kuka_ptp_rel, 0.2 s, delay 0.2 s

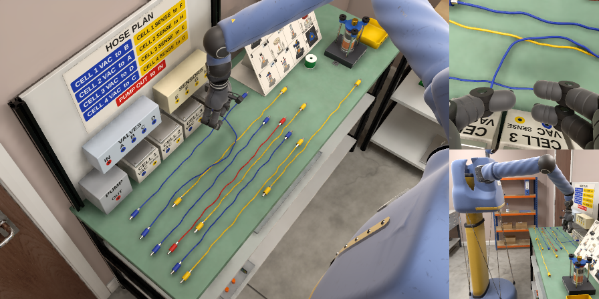R joints 97 32 -122 95 -62 2 48, 789 -206 97, 1 0 -100, -25 97 0, 18, tips 0 -21 159, 15 20 160, -15 20 160. Torso joints 877. Base. Camera 115 464 1319, 39 -40 -83, -72 -70 0

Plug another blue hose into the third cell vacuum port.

PTP_REL {A1 -1.02, A2 -3.79, A3 1.87, A4 0.09, A5 -0.77, A6 -1.76, A7 5.26}
GRIP(18.0)
SET_base({forward 0.0, left 0.0, turn_left -0.05})
